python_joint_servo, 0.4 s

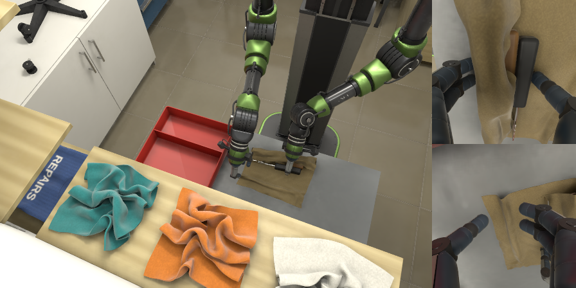R joints -10 -6 91 -9 -47 -156, 486 -146 75, 0 11 -99, -99 13 1, 38, tips 0 -28 146, 12 27 147, -12 27 147. L joints -44 -8 85 -37 -53 -116, 374 10 23, 1 0 -100, 100 6 1, 68, tips 0 43 145, 12 -42 147, -12 -42 147. Torso joints 796. Base. Camera 951 33 1183, -42 -24 -88, -38 92 -8
right.servo_j([-0.180, -0.098, 1.596, -0.163, -0.821, -2.719])
right.gripper.move(0.038)
right.move_thumb(0.000, -0.028, 0.146)
right.move_index(0.012, 0.027, 0.147)
right.move_middle(-0.012, 0.027, 0.147)
left.servo_j([-0.771, -0.145, 1.485, -0.639, -0.926, -2.030])
left.gripper.move(0.068)
left.move_thumb(0.000, 0.043, 0.145)
left.move_index(0.012, -0.042, 0.147)
left.move_middle(-0.012, -0.042, 0.147)
torso.move(0.796)
base.move(0.000, 0.000, 0.000)

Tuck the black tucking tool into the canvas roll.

right.move_thumb(0.000, -0.028, 0.145)
left.servo_j([-0.775, -0.148, 1.487, -0.641, -0.928, -2.026])
left.gripper.move(0.066)
left.move_thumb(0.000, 0.042, 0.145)
left.move_middle(-0.012, -0.041, 0.147)
